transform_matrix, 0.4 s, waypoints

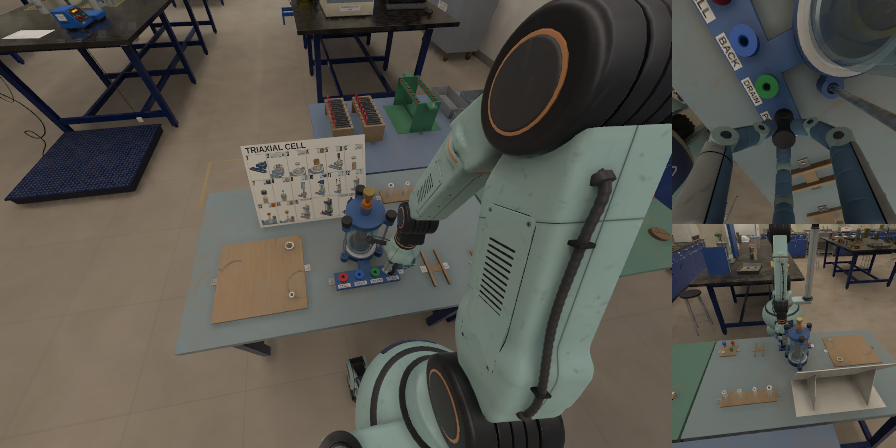R 308 -30 58, 0 1 -100, 59 -81 0, 20, tips 0 -17 146, 15 8 146, -17 9 146. Base. Camera 41 199 718, 56 -9 -82, -16 -99 0
matrix: 0.808 0.589 0.002 0.308 0.589 -0.808 0.006 -0.030 0.005 -0.004 -1.000 0.058; gripper: 0.020; thumb: 0.000 -0.017 0.146; index: 0.015 0.008 0.146; middle: -0.017 0.009 0.146
base: 0.000 0.000 0.000

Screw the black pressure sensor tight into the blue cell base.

matrix: 0.557 0.830 0.000 0.308 0.830 -0.557 0.006 -0.031 0.005 -0.003 -1.000 0.058; gripper: 0.028; thumb: 0.000 -0.021 0.146; index: 0.019 0.010 0.146; middle: -0.021 0.011 0.146
